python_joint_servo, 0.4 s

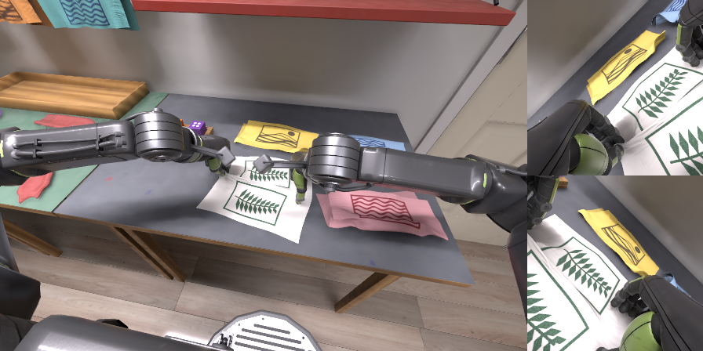R joints 82 26 -82 121 -131 92 -99, 431 -11 18, 0 1 -100, 98 18 1, 56, tips 15 11 125, 21 82 125, 4 82 125, -13 83 121, -28 85 109. L joints 89 61 -86 132 55 -73 65, 436 181 31, 5 -1 -100, -98 18 -5, 0, tips 15 -47 122, 20 -58 126, 4 -54 124, -13 -50 122, -28 -51 109. Torso joints 275. Base. Head 10 48. Camera 99 15 422, 66 12 -74, 18 -98 0
right.servo_j([1.438, 0.447, -1.432, 2.110, -2.281, 1.607, -1.729])
right.gripper.move(0.056)
right.move_thumb(0.015, 0.011, 0.125)
right.move_index(0.021, 0.082, 0.125)
right.move_middle(0.004, 0.082, 0.125)
right.move_ring(-0.013, 0.083, 0.121)
right.move_little(-0.028, 0.085, 0.109)
left.servo_j([1.546, 1.065, -1.508, 2.304, 0.966, -1.276, 1.137])
left.gripper.move(0.000)
left.move_thumb(0.015, -0.047, 0.122)
left.move_index(0.020, -0.058, 0.126)
left.move_middle(0.004, -0.054, 0.124)
left.move_ring(-0.013, -0.050, 0.122)
left.move_little(-0.028, -0.051, 0.109)
torso.move(0.275)
base.move(0.000, 0.000, 0.000)
head.move(0.176, 0.839)

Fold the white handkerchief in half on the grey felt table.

right.servo_j([1.427, 0.447, -1.443, 2.109, -2.297, 1.598, -1.725])
right.move_ring(-0.012, 0.083, 0.121)
left.move_thumb(0.019, -0.068, 0.111)
left.move_index(0.020, -0.039, 0.118)
left.move_middle(0.005, -0.048, 0.121)
head.move(0.175, 0.838)
